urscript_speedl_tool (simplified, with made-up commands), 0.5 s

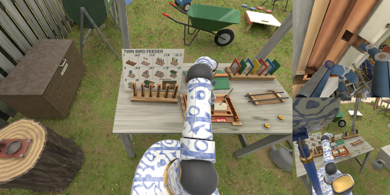R 374 745 508, 0 92 -38, 0 -38 -92, 84, tips 0 27 98, 53 31 147, -53 31 147. Base. Head 0 54. Camera 1593, 0 81 59, 100 0 0

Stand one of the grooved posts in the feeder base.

speedl(in_tool([0.000, 0.000, -0.134, 0.00, 0.00, 0.00]), a=5)
rq_move(103)
set_thumb([0.000, 0.003, 0.005])
set_index([0.000, 0.000, 0.000])
set_middle([0.000, 0.000, 0.000])
set_base([0.000, 0.000, 0.000])
set_head([0.00, 0.00])
